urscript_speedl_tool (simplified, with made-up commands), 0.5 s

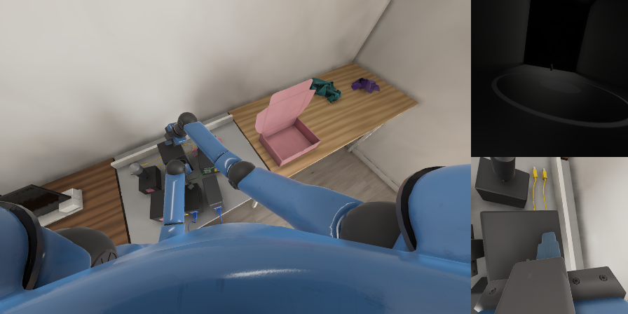R -338 651 455, -65 76 8, -45 -46 76, 0. L -287 807 349, -16 94 29, 88 0 48, 11. Base. Camera 860, 0 87 49, 100 0 0

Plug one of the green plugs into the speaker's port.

right: speedl(in_tool([0.002, -0.002, 0.000, 0.00, 0.00, 0.00]), a=5)
right: rq_move(255)
left: speedl(in_tool([0.011, 0.000, 0.003, 0.00, 0.00, 0.00]), a=5)
left: rq_move(255)
set_base([-0.001, 0.000, 0.000])
